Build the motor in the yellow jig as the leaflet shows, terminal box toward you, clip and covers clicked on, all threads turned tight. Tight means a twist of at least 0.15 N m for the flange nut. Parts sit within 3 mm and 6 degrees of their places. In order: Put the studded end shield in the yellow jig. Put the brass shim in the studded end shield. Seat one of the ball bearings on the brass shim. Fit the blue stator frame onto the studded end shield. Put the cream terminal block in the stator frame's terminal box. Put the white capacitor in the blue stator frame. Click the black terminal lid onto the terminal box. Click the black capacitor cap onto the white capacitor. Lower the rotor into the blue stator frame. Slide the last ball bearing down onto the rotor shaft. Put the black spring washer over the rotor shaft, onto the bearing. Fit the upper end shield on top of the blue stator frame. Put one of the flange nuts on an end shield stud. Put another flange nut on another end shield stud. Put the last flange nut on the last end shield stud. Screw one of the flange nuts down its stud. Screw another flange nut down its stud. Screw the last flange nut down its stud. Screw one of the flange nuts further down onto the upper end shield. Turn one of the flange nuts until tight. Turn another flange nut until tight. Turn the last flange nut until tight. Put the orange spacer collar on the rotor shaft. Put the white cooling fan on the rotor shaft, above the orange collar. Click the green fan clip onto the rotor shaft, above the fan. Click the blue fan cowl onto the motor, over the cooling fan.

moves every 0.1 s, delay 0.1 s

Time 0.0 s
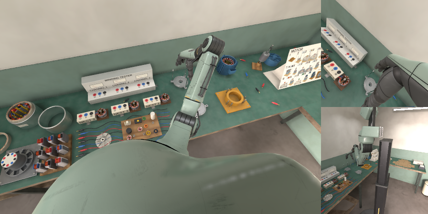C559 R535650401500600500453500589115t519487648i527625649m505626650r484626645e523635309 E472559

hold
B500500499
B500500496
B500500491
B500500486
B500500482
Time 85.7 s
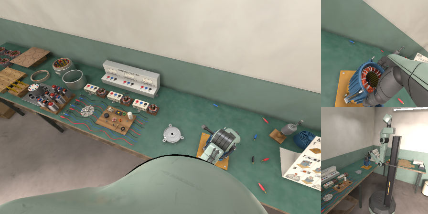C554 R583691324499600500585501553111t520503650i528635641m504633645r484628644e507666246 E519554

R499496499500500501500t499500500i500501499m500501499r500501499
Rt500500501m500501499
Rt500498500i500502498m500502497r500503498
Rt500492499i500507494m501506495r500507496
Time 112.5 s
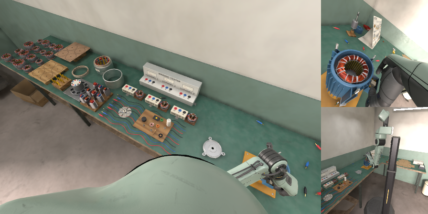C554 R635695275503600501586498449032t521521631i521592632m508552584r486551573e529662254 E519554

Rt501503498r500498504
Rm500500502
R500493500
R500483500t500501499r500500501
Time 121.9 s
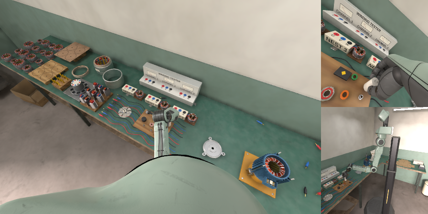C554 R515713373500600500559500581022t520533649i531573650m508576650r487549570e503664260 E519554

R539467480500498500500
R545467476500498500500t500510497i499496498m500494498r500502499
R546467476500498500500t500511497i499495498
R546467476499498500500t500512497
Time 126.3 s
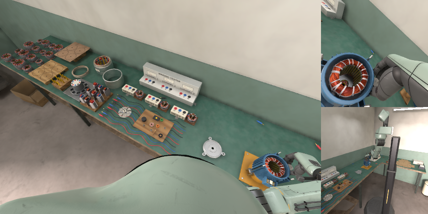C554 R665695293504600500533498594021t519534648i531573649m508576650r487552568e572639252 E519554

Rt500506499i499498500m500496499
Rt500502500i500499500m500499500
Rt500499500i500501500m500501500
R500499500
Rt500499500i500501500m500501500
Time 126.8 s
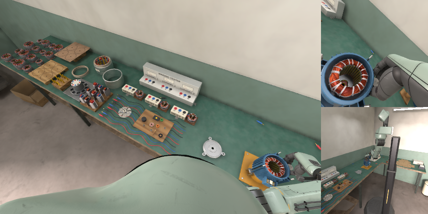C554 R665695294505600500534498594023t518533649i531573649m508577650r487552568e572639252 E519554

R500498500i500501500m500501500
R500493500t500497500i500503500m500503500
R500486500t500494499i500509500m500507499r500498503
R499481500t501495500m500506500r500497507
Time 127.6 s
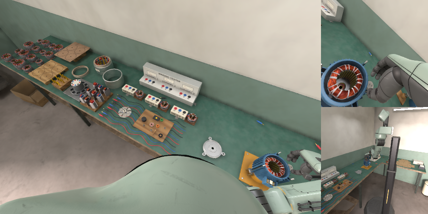C554 R665685293505600500534498594038t519527648i531584650m508585650r487548576e572639252 E519554

Rr500500502
hold
hold
R500494500
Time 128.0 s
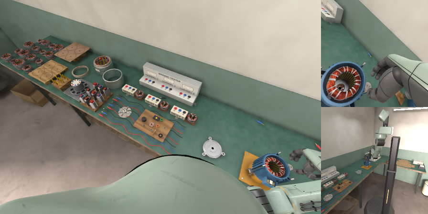C554 R665683293505600500534498594038t519527648i531584650m508585650r487548579e572638252 E519554

R500489500
R500488500
R499490500
hold
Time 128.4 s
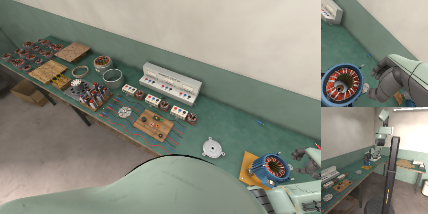C554 R665679293505600500534498594038t519527648i531584650m508585650r487548579e573638252 E519554

R500498500
hold
R500500500
Ri499501500
Rt500496501i499506501m499495497
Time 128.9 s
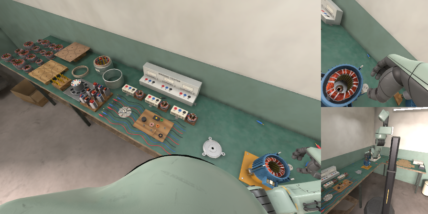C554 R665678293505600500534498594038t519527648i531584650m508585650r487548579e573638252 E519554

Rt500484502i496520502m498480484
Rt500470501i495531501m499469462
Rt501466498i494532497m500474451
Rt501475497i493520496m501488463
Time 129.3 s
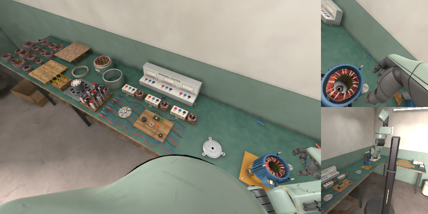C554 R665678293505600500534498594060t519505651i526611652m506558622r487548579e573638252 E519554

Ri494508497m501499480
Rt500496499m501500491
Rm500500495
R499499501t500502501i500498501m500500497
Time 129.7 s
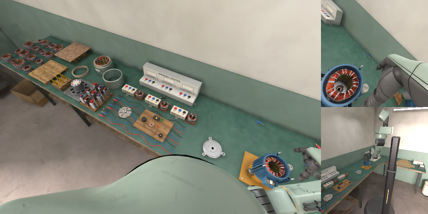C554 R665678293505600500534498594082t520487648i520624649m508552591r487548579e573638252 E519554

R492492505500498500500t500505501i500494501
R482487510500497500500t500508501i500491501
R466490519500494500500t500510501i500491501
R451497527500491501500t500510500i500491500
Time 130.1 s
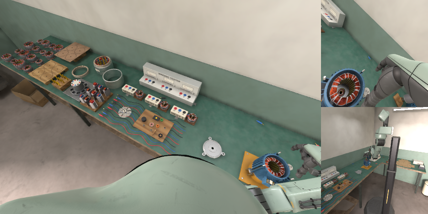C554 R659674297505600501530498595073t520492648i520616650m508552590r487548579e571639253 E519554

R444500531500490501500i500490500
R443500531500490501500t500504499i500489500
R444501531500490501500t499503498i499489494
R444501531500489502500t499506499i500489488
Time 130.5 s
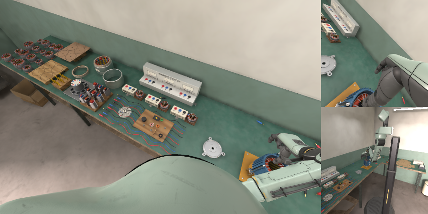C554 R635674310505600501516498599057t520502649i520603650m508552590r487548579e558649257 E519554

R444501531500489502500t500508499i500496493
R443500532500490502500t500509495i501498493
R443500532500490502500t501509491
R444500531501489501500t500505492
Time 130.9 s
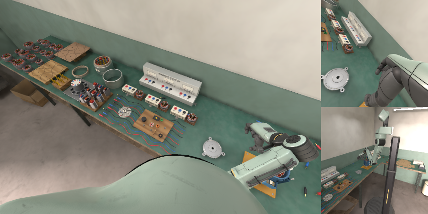C554 R610674324503600501501499600042t520513646i520595639m508552590r487548579e545655260 E519554

R444501531501489501500t500503493
R444501532500490501500t499502500i500498500
R444500532500490502500t500501497i500500501
R444500531500489502500t500501498
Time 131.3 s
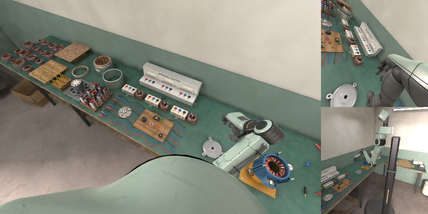C554 R586674338503600502485499599036t520517639i520593637m508552590r487548579e534659263 E519554

R444503531501489501500i500501500
R445507531501490501500
R447515530500491501500
R448523529500491501500
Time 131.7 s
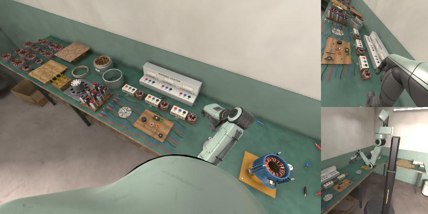C554 R562676351502600502469499595036t520518637i520594638m508552589r487548579e526661266 E519554

R450529528501491502500
R451531528501491501500
R451532528501491501500
R451532528501491501500
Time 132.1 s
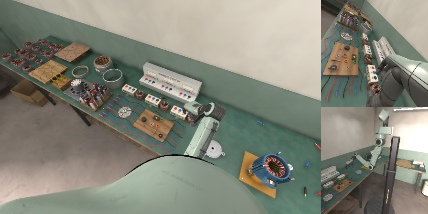C554 R539689364501600501457499590036t520518637i520594638m508552589r487548579e518662267 E519554

R451531528501491501500
R451531528501491501500
R451532528501491501500
R452531528501491501500
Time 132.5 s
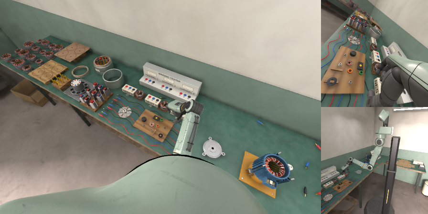C554 R517702376499600501444499583036t520518637i520594638m508552589r487548579e514661271 E519554

R452530527501492501500
R455529526501492501500
R467527518501494501500
R482522511502497500500
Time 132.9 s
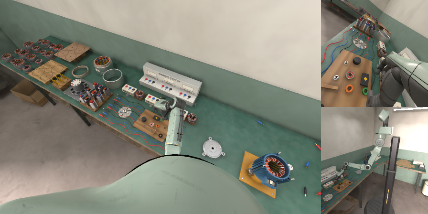C554 R497715387499600500434499575036t520518637i520594638m508552589r487548579e510658281 E519554

R493512504
R499504501
hold
hold
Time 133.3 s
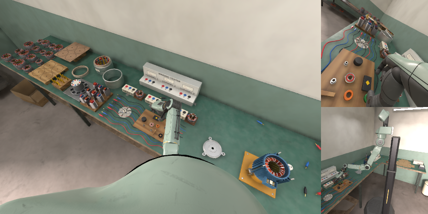C554 R494720389499600502433498574036t520518637i520594638m508552589r487548579e509657283 E519554

R496507497
R493515494
R495518494
R498516498500500501500
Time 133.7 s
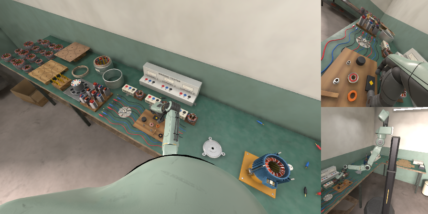C554 R493724387499600502433498574036t520518637i520594638m508552589r487548579e508658282 E519554

R500510500
hold
hold
hold
R500507500t501503494i501497494
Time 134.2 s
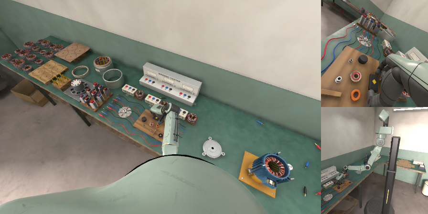C554 R492727387498600502433497575035t520519636i520594638m508552589r487548579e508658283 E519554

R500510500t502504493i502495493
Rt501504494
Rt500500501i500500501
Rt500502503i500497501m500500499r500500499
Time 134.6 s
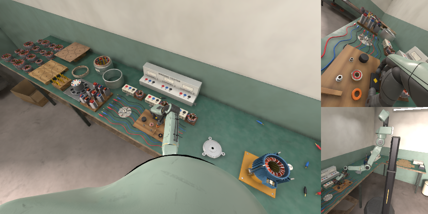C554 R492729387498600502433498575030t522522629i522591631m508552589r487548579e508658283 E519554

Rt499505502i500494500m500500496r500500497
Rt500507500i501492498r500500496
Rt500507500m500500496
Rt500507499i501493497m500500496r500500497
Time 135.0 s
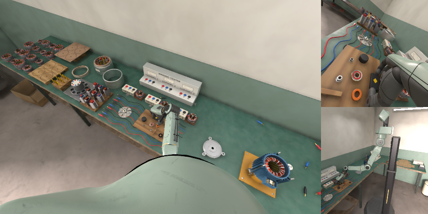C554 R492729387498600502433497575029t521523631i522589632m508553586r487548577e508658283 E519554

Rm500500496r500500497
Rt500506499i501495498
R500501500t500502500i500498500m500500501r500500501
R500499501t500500501i500500501m500500503r500500502
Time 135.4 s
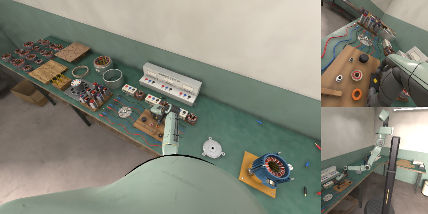C554 R492729387498600502433497575029t521523630i522589632m508553582r487548573e508658283 E519554

Rt500499502i500500502
R500498500t498499503i500501503
R501491499t499499503i499501503
R501484500t498498504i499502504
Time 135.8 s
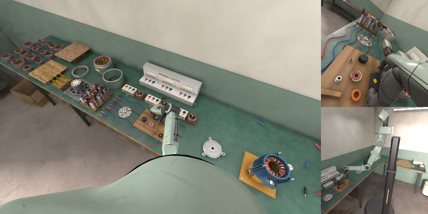C554 R492728387498600502433497574031t521521632i522591634m508553585r487548575e508658282 E519554

R500479501m500500501r500500502
R500480500t499498502i500502501m500500503r500500503
R500487500t500499501i500501500m500500504r500500503
Rt501499500r500500503
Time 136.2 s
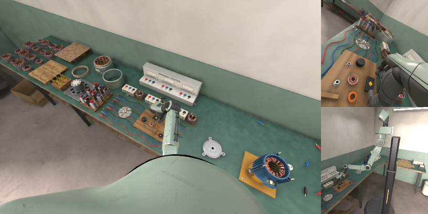C554 R492720387498600502433497575034t519519636i521593638m508552586r487548577e508658281 E519554

Rm500500502
Ri500501500
hold
R502495501
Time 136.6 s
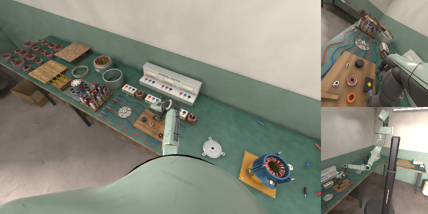C554 R492719387498600502433497574035t520518636i521594637m508552589r487548579e508658281 E519554

R504491503
R505499505
R504510504
R503510502
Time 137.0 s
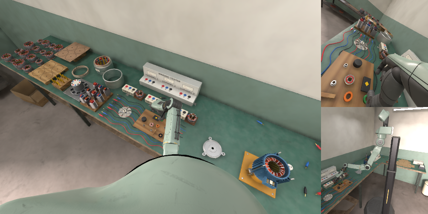C554 R494718389498600502433497574036t520518636i521594637m508552589r487548580e509657283 E519554

R501504501
hold
hold
R496507496
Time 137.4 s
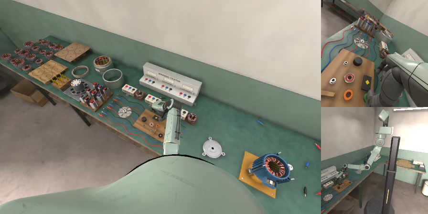C554 R495720389498600502433497574036t520518636i521594637m508552589r487548580e509657284 E519554

R492515493500500499500
R494519494
R497517497500501500500
R500509500
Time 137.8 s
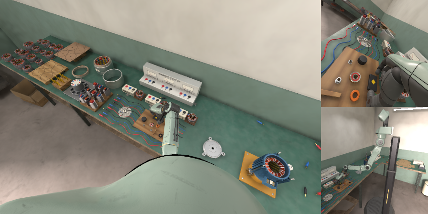C554 R492726387499600502433498575036t520518636i521594637m508552589r487548580e508658282 E519554

R500504500
R500504500
Rt500499501
Rt501501497i500498497
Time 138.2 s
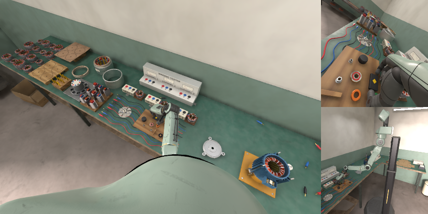C554 R492727387499600502434498575035t520519636i521594637m508552589r487548580e508658282 E519554

R500507500t502505493i502495493
R500509500i501495494
Rt501504496i501496496
Rt500500503i500499501
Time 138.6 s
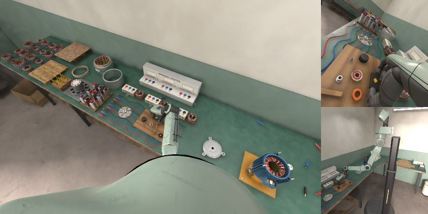C554 R492729387499600502434498575029t522523629i522590631m508552589r487548580e508658282 E519554

Rt499502503i500496501m500500498r500501498
Rt500505502i501493500m500500496r500500496
Rt499506501i501492499
Rt500507499i501493497m500500496r500500496
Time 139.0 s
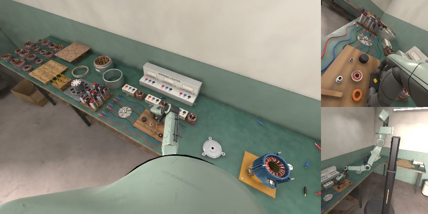C554 R492729387499600502434498575028t522523631i522589632m508553586r487549577e508658283 E519554

Rm500500496r500500497
Rr500500497
Rm500500496r500501497
R500498500m500500496r500501497
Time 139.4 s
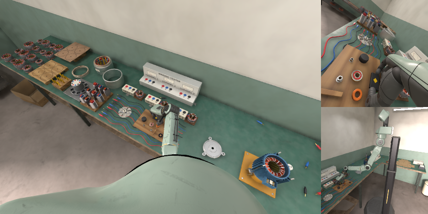C554 R492729387499600502434498575028t522523630i522589631m508553582r487548573e508658282 E519554

R500492500
R500485500t500507498m500500497r500501497
R500482500
R500488500m500501498r500501498
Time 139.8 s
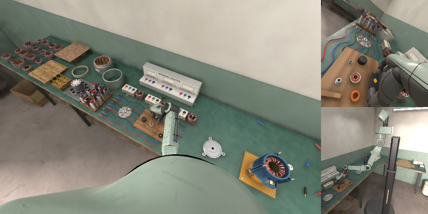C554 R492724386499600502434498575028t522524631i522589631m508553578r487550569e508658281 E519554

R500496500r500502499
hold
hold
R504488496500502500500
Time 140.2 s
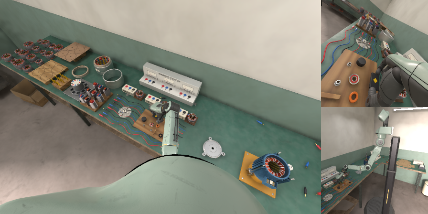C554 R492723387498600502434498575028t522524630i522589631m508554576r487552568e508658281 E519554

R509476490500506500500
R518474480500512500500
R525477472500518500500
R531478466499522500500
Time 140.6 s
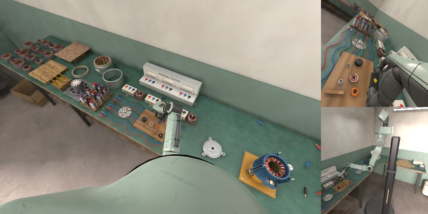C554 R498713380499600502444497583028t522524630i522589631m508554576r487552568e508661274 E519554

R535476462499524500500
R537475459500526500500
R538474458499527499500
R539473457499527499500
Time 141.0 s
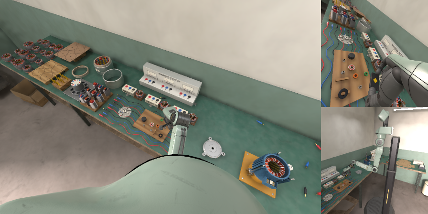C554 R513703364499600503479497598028t522524630i522589631m508554576r487552568e506665254 E519554

R539473457499527499500
R539473457499528500500
R539473458499528500500
R540475458498528499500
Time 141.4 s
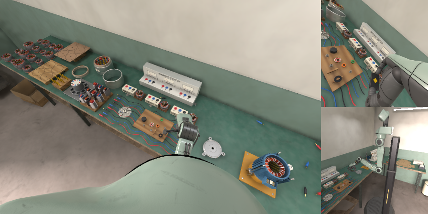C554 R530690345500600503520497598028t522524630i522589631m508554576r487552568e502666239 E519554

R542479458498529499500
R544486459499529499500
R546493460499529499500
R547498462498529499500
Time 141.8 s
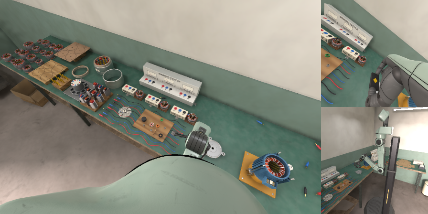C554 R549682327501600503559497580028t522524630i522589631m508554576r487552568e498665232 E519554

R548500463498530499500
R549501465499530499500
R551501467499530499500
R553500468498530499500
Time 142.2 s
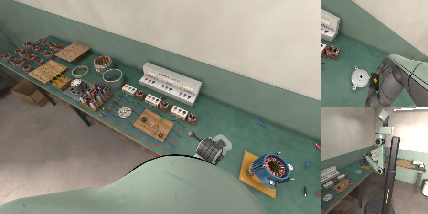C554 R570682311501600502588498547028t522524630i522589631m508554576r487552568e495665232 E519554

R554500470498529499500
R554501471498529499500
R554501471499530499500
R554500472499530499500
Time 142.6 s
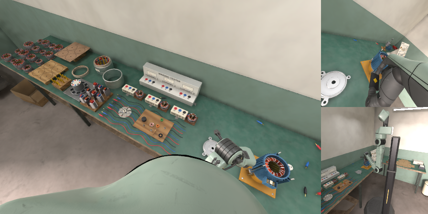C554 R593682297501600500600499505028t522524630i522589631m508554576r487552568e502666242 E519554

R555500471498530499500
R555500471498530499500
R555499471499530499500t499506498
R552502473499528499500
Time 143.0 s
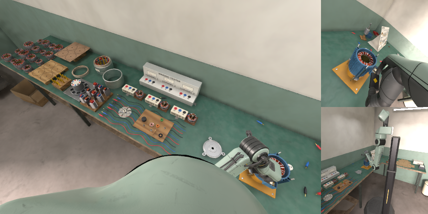C554 R616682285501600499592499460028t522524630i522589631m508554576r487552568e518664252 E519554

R548509475499526499500
R536516481499520499500
R518522490
R504521497499502499500
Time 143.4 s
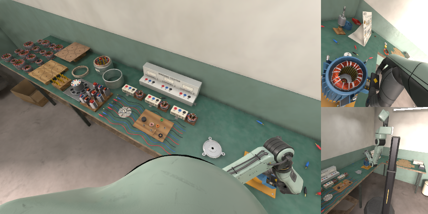C554 R634687275500600498574499432029t521524630i522589631m508554576r487552568e535660258 E519554

R499511500
R499503501
hold
hold
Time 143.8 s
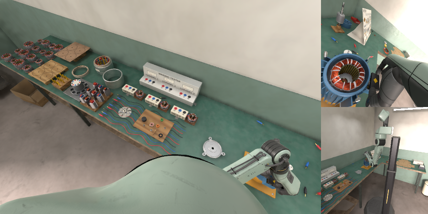C554 R634692275501600498574498432029t521524630i522589631m508554576r487552568e535660258 E519554

hold
R500503500500502499500
R500506500499504498500
R500508501
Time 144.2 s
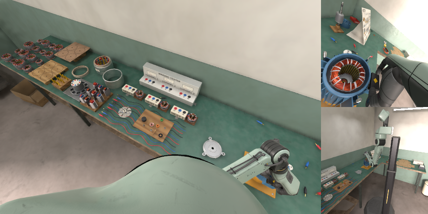C554 R635693275502600498572497431029t521524630i522589631m508554576r487552568e534660258 E519554

R500507501500501500500
hold
hold
Rt500505499i501495499
